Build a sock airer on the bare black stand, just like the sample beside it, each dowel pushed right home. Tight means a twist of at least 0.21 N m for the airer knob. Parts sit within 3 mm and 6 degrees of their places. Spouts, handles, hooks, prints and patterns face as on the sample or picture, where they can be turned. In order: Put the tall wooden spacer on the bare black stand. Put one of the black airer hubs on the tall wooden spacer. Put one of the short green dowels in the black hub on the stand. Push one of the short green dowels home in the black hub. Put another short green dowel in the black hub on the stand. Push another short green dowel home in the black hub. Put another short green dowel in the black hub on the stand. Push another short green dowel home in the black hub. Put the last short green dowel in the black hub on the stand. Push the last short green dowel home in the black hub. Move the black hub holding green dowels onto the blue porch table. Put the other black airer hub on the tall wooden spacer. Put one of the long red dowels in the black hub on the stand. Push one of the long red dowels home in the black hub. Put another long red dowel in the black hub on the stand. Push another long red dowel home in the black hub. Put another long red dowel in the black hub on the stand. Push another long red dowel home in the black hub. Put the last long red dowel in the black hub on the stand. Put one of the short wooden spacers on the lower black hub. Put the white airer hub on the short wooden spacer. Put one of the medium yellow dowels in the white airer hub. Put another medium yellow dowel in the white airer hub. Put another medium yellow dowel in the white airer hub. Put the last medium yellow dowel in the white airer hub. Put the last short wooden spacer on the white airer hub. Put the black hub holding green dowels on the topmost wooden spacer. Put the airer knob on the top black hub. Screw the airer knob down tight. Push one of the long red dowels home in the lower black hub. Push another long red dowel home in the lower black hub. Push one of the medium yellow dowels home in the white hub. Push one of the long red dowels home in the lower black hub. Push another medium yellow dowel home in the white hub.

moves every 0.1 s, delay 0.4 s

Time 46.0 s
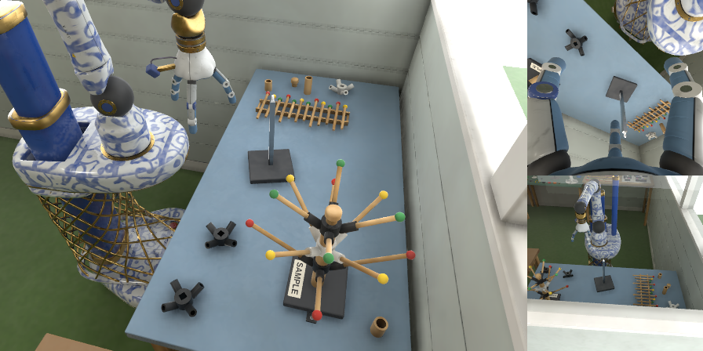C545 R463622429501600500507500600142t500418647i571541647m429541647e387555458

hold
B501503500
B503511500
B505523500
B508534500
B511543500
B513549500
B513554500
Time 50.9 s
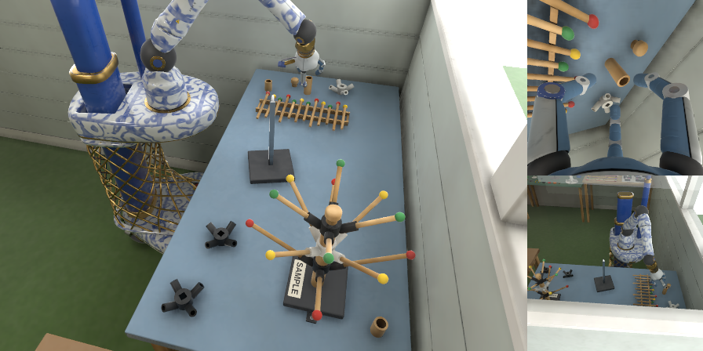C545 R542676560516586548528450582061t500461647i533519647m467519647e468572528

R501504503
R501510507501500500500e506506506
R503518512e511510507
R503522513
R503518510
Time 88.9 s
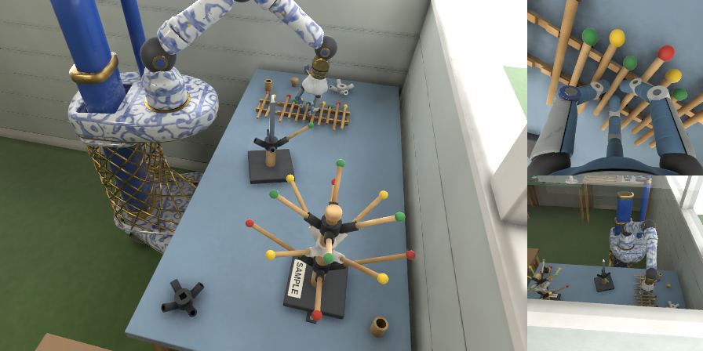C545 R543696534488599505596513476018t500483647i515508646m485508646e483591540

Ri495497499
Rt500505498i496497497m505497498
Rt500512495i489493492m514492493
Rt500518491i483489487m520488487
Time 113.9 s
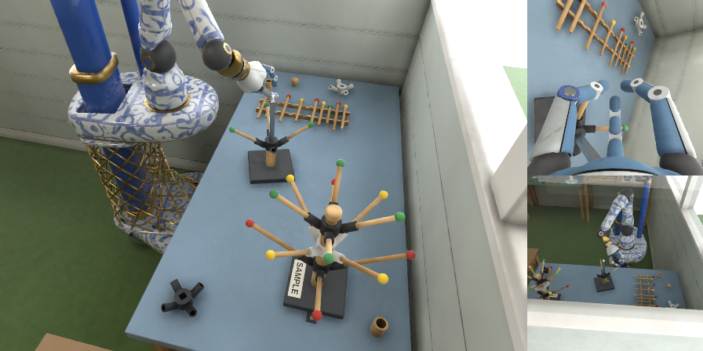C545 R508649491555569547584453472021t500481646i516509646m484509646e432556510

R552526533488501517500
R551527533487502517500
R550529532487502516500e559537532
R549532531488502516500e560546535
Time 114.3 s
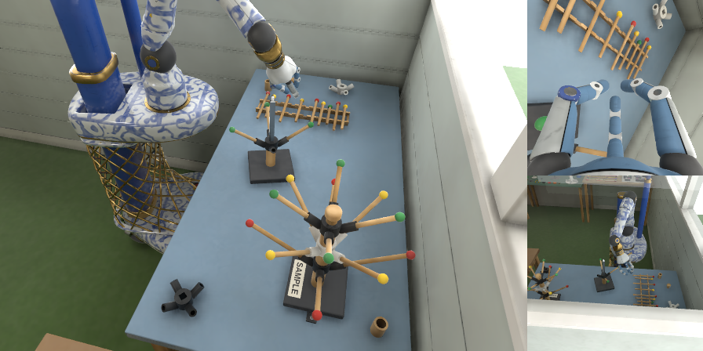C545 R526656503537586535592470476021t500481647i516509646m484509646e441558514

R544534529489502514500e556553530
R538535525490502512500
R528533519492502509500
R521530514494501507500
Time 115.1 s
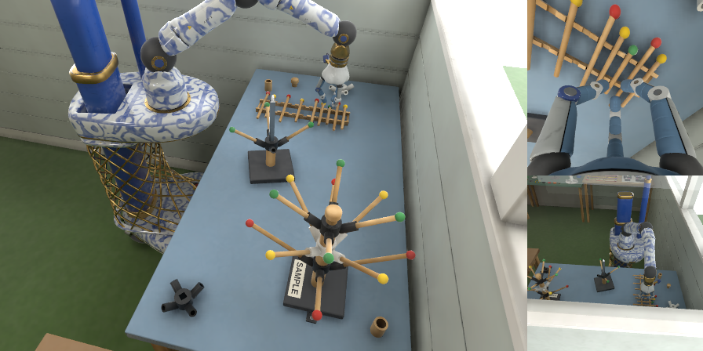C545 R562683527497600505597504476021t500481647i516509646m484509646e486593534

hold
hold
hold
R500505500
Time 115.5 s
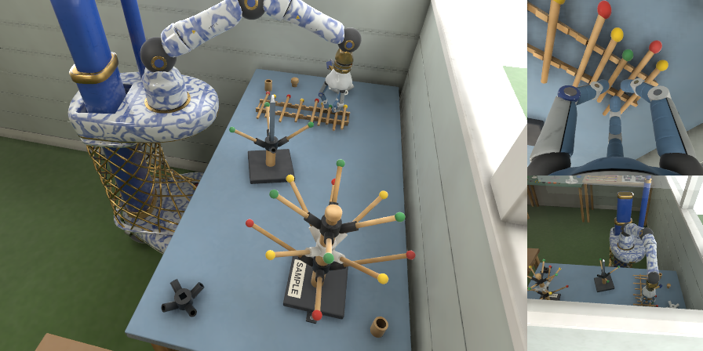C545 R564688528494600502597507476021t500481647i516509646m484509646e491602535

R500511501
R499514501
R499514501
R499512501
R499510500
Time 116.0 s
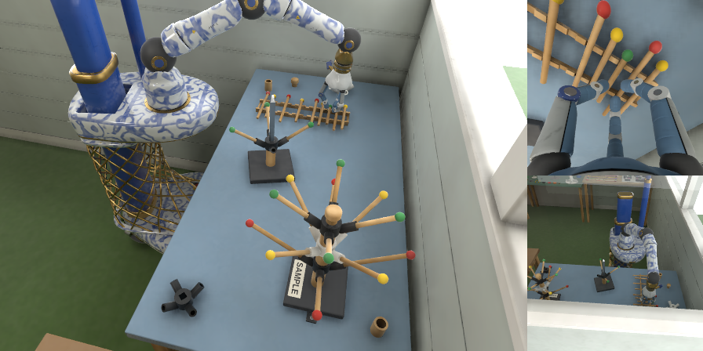C545 R564689528494600502597506476021t500481647i516509646m484509646e491602535

hold
R500502500
hold
Ri501501501m499501501
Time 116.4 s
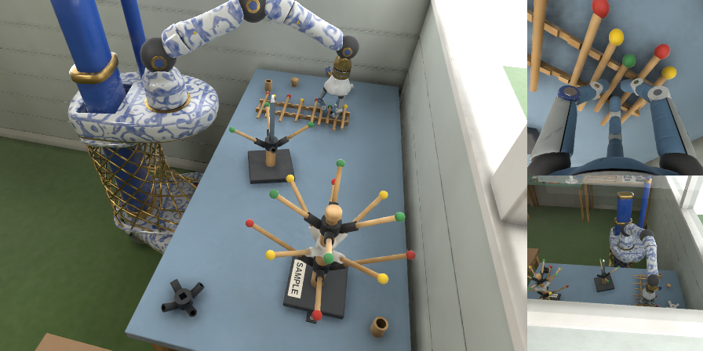C545 R564695529494600502597507476021t500481647i516509646m484509646e492604536

Ri501502501
Rt500503500i499500501m501500501
Rt500506500i496498501m504498501
Ri496498500m505498500
R500500500t500500499i495498500m506498500
Rt500500499i500500499m506497499
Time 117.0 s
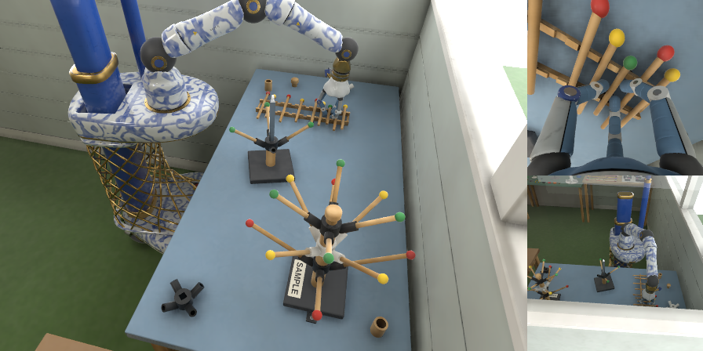C545 R563696529494600502597506476020t500481647i515508646m484508646e492605536

Rm506496499
Rt500504499i496497498m504497498
Rt500511495i487492494m510493493
Rt500517491i481488488m516489487
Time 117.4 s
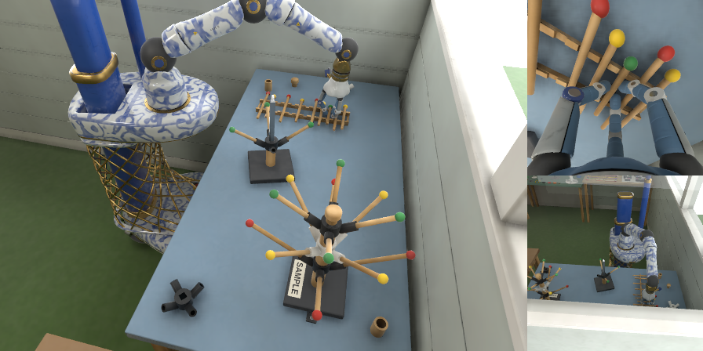C545 R563697529494600502597506476013t500484647i512507647m488507647e492605536

Rt500518490i481488486m518487485
Ri483489487m517488487
hold
hold
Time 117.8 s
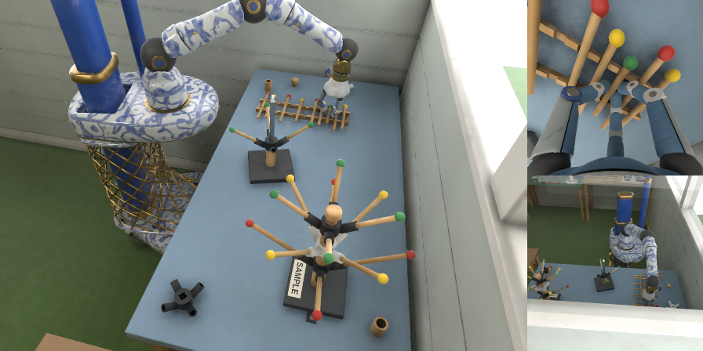C545 R563697529494600502597506476007t500484647i508506645m494506646e492605536

R500494500
R500486499500501500500
R498476497500502499500
R496468492500504497500
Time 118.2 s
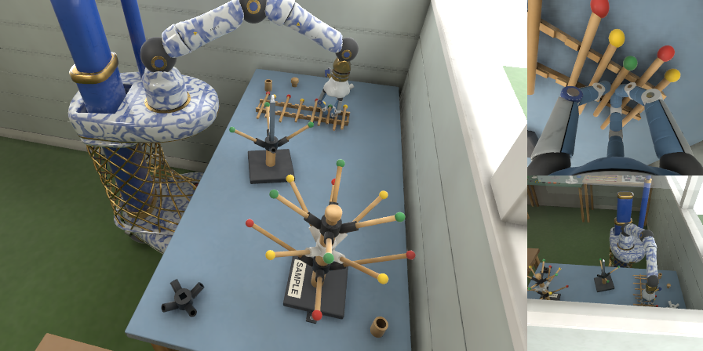C545 R563697529494600502597506476004t500485646i506505644m495505645e492605536

R491461482500510494500
R486460471501516491500
R480460462502520489500
R477462455502524487500
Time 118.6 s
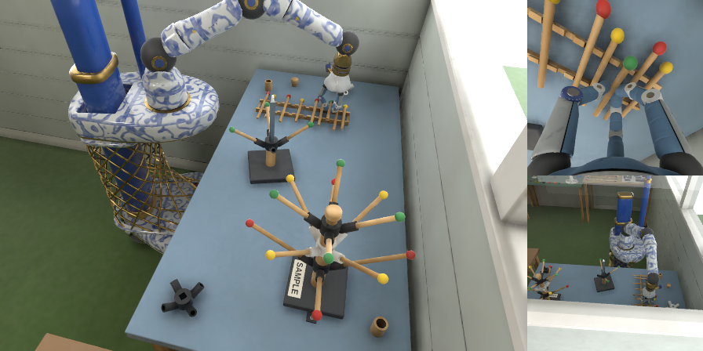C545 R563689528495600502596505474004t500485646i506505644m495505645e490602535

R476463452504526486500e460459488
R475464451505527485500
R475466450507527485500
R474467449509527486500
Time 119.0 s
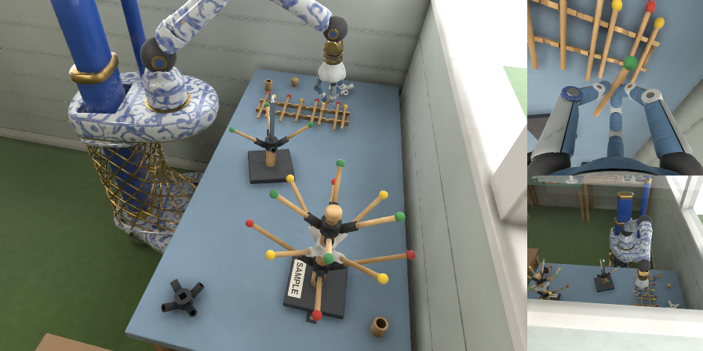C545 R558674517508600504589494455004t500485646i506505644m495505645e479584532

R475468449511526486500
R475468450512525485500i484489488
R474470450514525485500
R474473450516524485500
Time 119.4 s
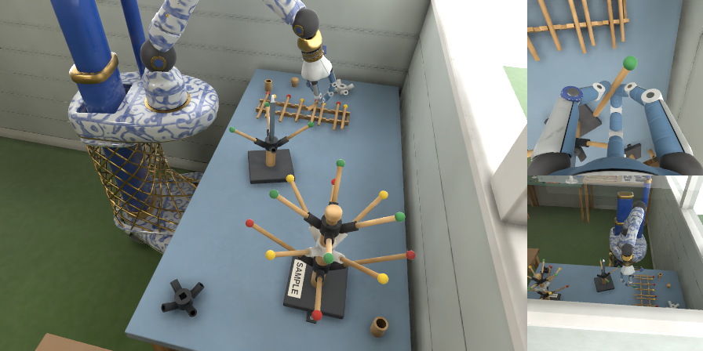C545 R548659495532595504561482423004t500485646i506505644m495505645e461567525

R475478451517523485500
R475485453518522484500
R477497459519521484500
R478507463520519483500
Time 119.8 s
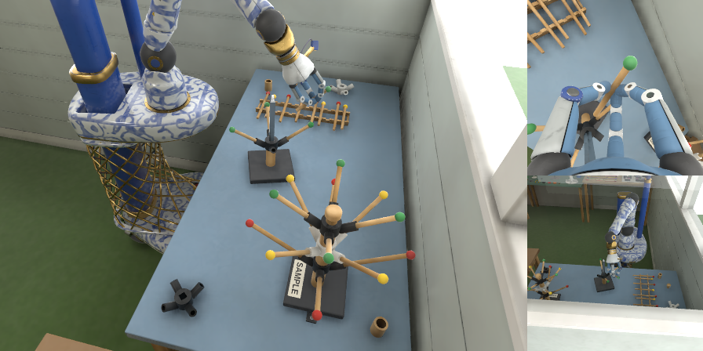C545 R536643471556583504519492402004t500485646i506505644m495505645e445560517

R479516468520517482500e516509479
R480521471520516482500
R481526473520514481500
R480530475520512481500
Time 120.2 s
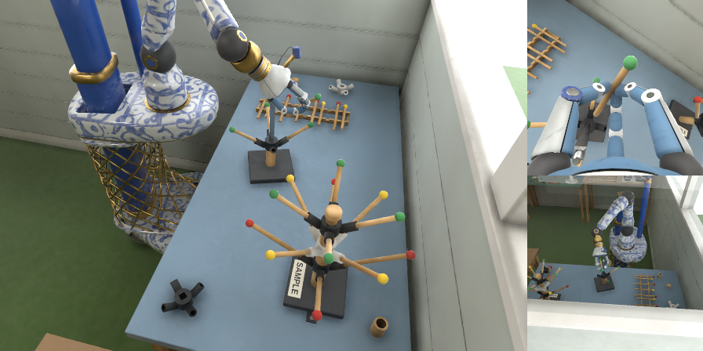C545 R526638451575566504488520403004t500485646i506505644m495505645e440558510

R481531478520510482500
R481530482520509483500
R484526486517506485500
R487521492513504488500
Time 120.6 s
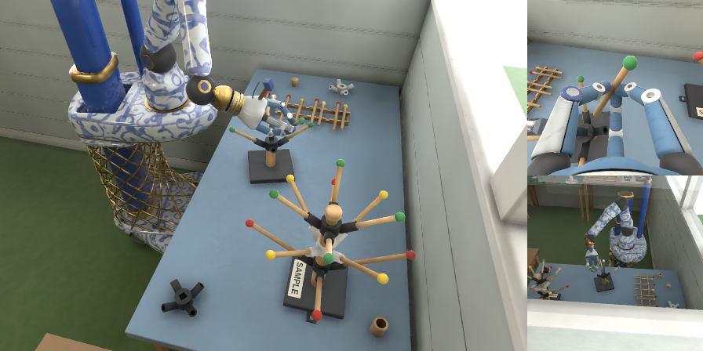C545 R518647439591542502478552418004t500485646i506505644m495505645e448564498

R491515497509502492500
R495511500505501495500
R498505501
hold
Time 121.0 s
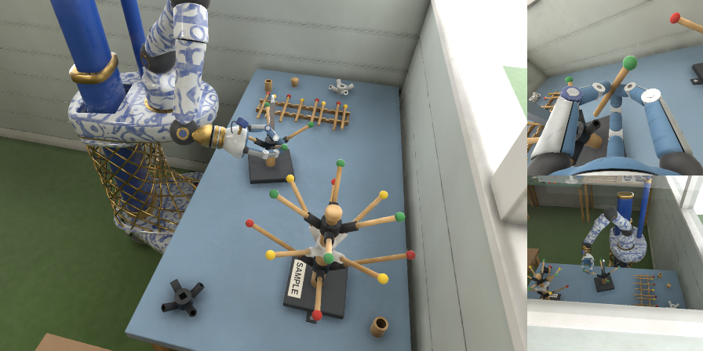C545 R511659431598519500485576437004t500485646i506505644m495505645e455578478

hold
hold
hold
R500502503
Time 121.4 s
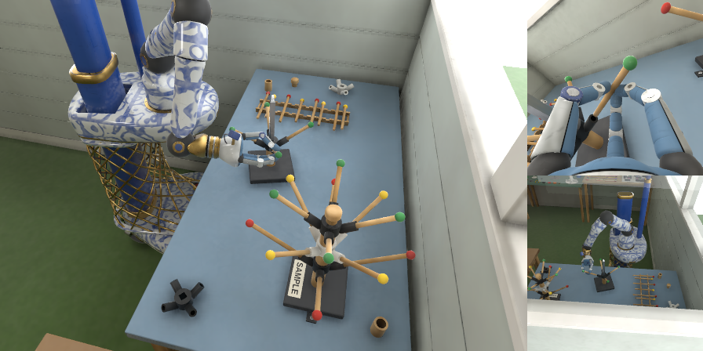C545 R508662431599513499489581443004t500485646i506505644m495505645e456584471

R500505505501500501500
R500505506
R500504506
R500503505500500501500
R499502504500502503500
R499501503499504506500
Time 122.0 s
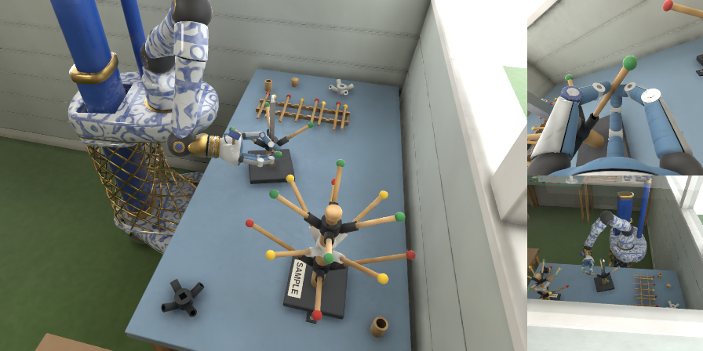C545 R508663432599514499488581443004t500485646i506505644m495505645e456584471

R499500503499506509500
R500499503499507512500
R500499503499508513500
R500499503499508512500
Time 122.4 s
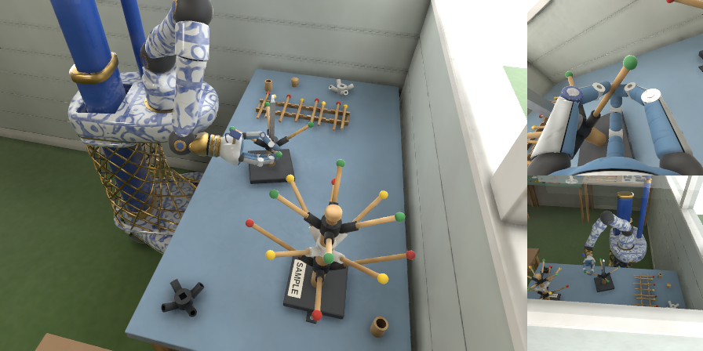C545 R508665434599516498486581443004t500485646i506505644m495505644e457583472

R499500503499507510500
R499500503499505507500
R500500502499503505500
hold
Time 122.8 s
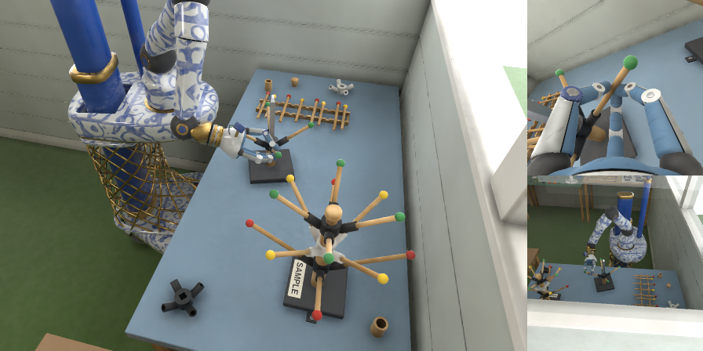C545 R508665434595530488468577444004t500485646i506505644m495505644e455575482

hold
hold
Rt500516492i486490490m514490489
R499500502499499501500t500509496i495496496m504495496
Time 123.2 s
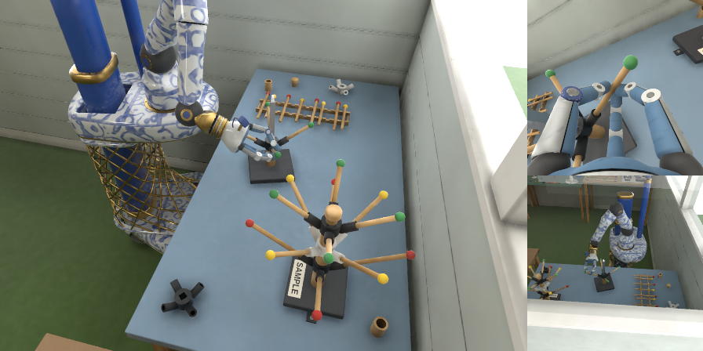C545 R508665434590540480456572446004t500485646i506505644m495505644e453570489

R497499502t500500499i506502501m493502501
R494497503501500500500t500497500i510504502m489504502
R489494501501499498500i510504502m489504502
R487491496501498496500t500498500i509503502m491503502
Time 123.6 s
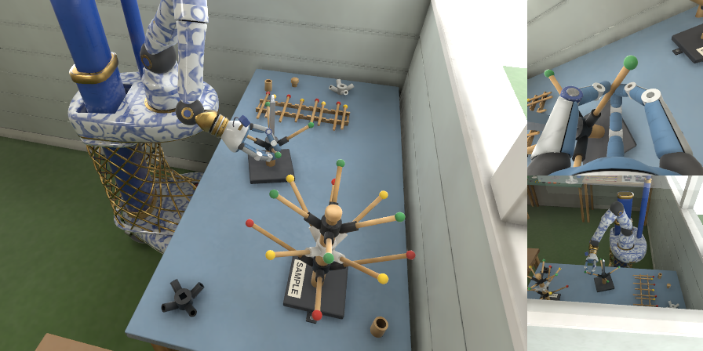C545 R508665434589540480456572446004t500485646i506505644m495505644e453570489

R492490488501495493500t500499500i503501501m497501501
R498490482501492491500i500500501
R500489477501491489500i499500500m501500500
R500489477501491487500
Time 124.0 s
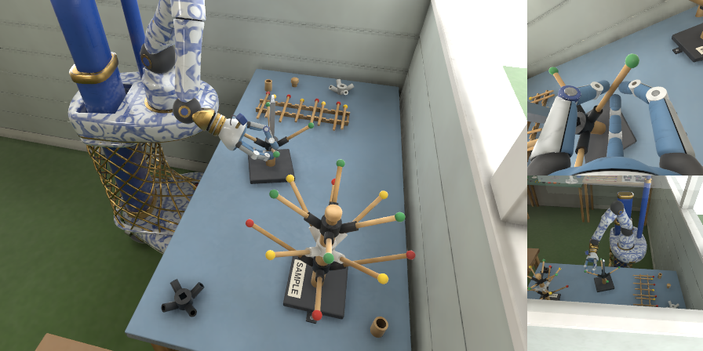C545 R505663435590540481456572446018t500482646i514508646m486508646e451569489

R499490479501493488500e503522472
R499492483501495490500
R500494490500496493500
R500497494500498496500
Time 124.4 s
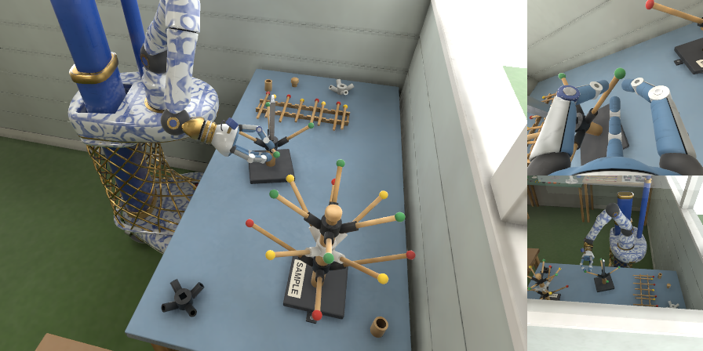C545 R503659428595529491471577444023t500481646i517510647m483509647e451574480

R501499497500499498500
hold
hold
hold
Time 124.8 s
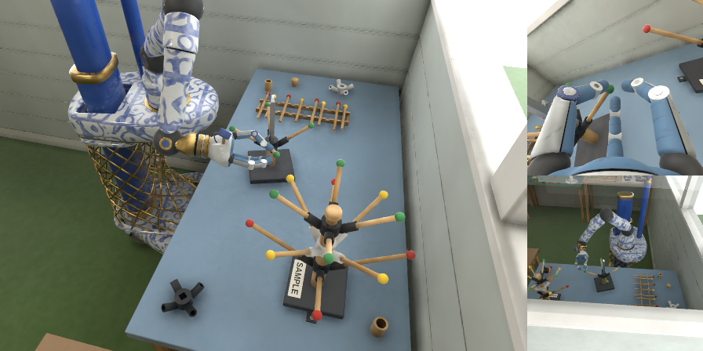C545 R503655422599516499486581443022t500481646i517509647m483510647e452581471

hold
R502502498500501500500
R504505495500502500500
R510508492500502500500
R515511491501502500500
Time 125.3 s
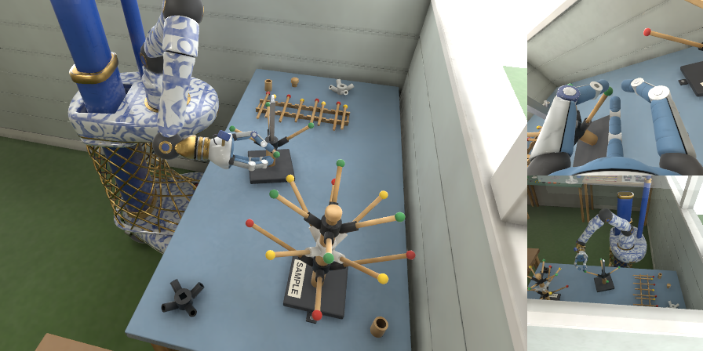C545 R503654421599513501490581443022t500481646i516509647m483510647e452582469

R514511496
R509507501
R505505505499500500500
R503504506499499500500
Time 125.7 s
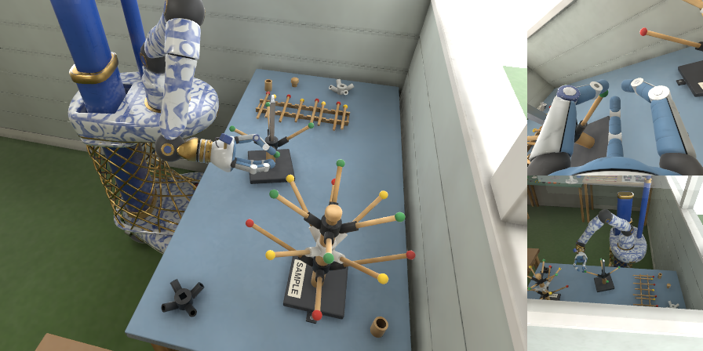C545 R506656419599513499489581443022t500481646i517509647m483510647e453584468

R502505508500498500500t500501500
R501507512500497500500
R500510515
R499511517
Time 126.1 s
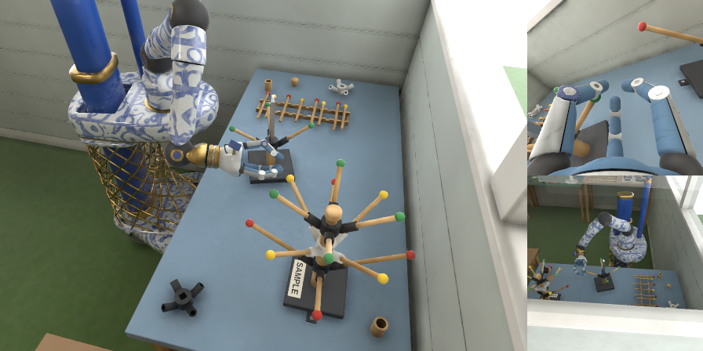C545 R510660418599513498488582443022t500481646i517509647m483510647e455587468

R499510516
R500508513
hold
hold
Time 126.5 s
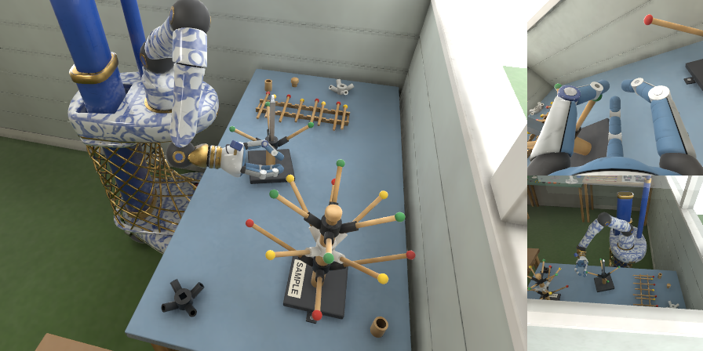C545 R510662421599513500490582443021t500482646i517509647m483510647e456587467

hold
R501502504
R500499500
R491495497
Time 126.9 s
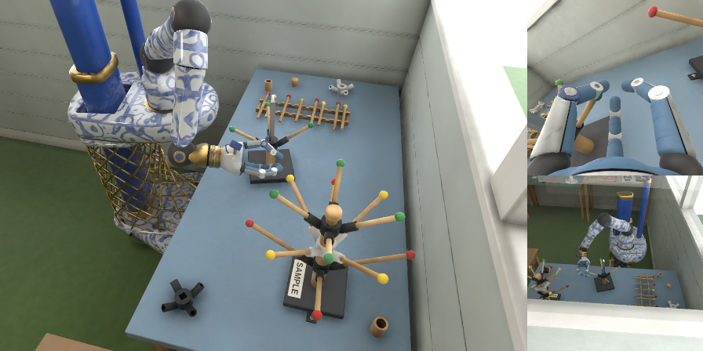C545 R510664424599512500490582444022t500482647i517510647m483510647e456588467

R481493495498499501500
R476492495495499501500e494495500
R477492498491498502500t500499500
R483494502483495505500
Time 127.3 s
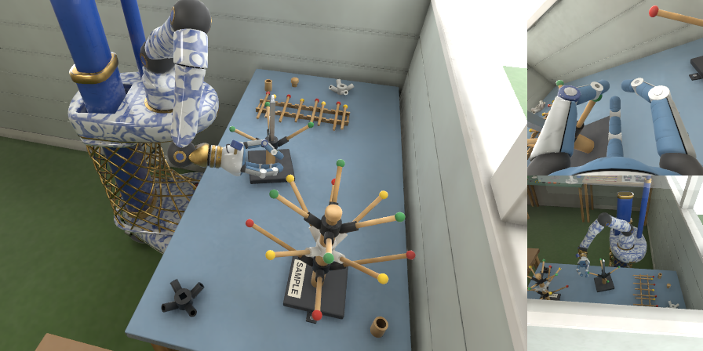C545 R510663424599513501490582444021t500482646i517510647m483510647e456588467

R489495506476493508500
R495496508472490510500
R496496509470488510500
R497496509469487509500
